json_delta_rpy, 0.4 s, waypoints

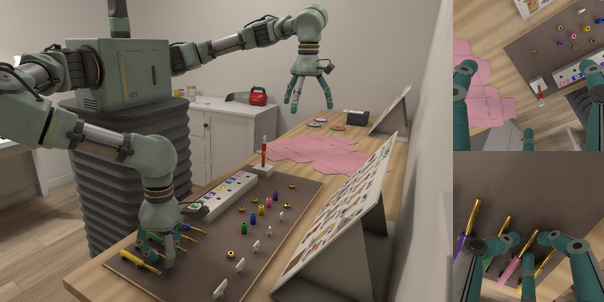R 449 -285 831, 0 -1 -100, 1 -100 1, 28, tips 0 -22 146, 19 11 147, -19 11 147. L 565 234 1096, 0 0 -100, 0 -100 0, 142, tips 0 82 147, 71 -41 147, -71 -41 147. Base. Camera 846 -640 1274, -51 78 -35, 84 54 0

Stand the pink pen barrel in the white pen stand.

{"right": {"position": {"x": 0.7, "y": 0.5, "z": -1.5}, "rotation": {"roll": 0.8, "pitch": -0.2, "yaw": -0.5}, "thumb": {"thumb_x": 0.0, "thumb_y": 0.1, "thumb_z": 0.0}, "index": {"index_x": -0.4, "index_y": 0.2, "index_z": 0.3}, "middle": {"middle_x": 0.4, "middle_y": 0.2, "middle_z": 0.3}}, "left": {"position": {"x": -1.1, "y": 0.9, "z": -0.5}, "rotation": {"roll": 0.0, "pitch": -0.1, "yaw": 0.0}}, "base": {"forward": -0.3, "left": -0.5, "turn_left": 0.0}}
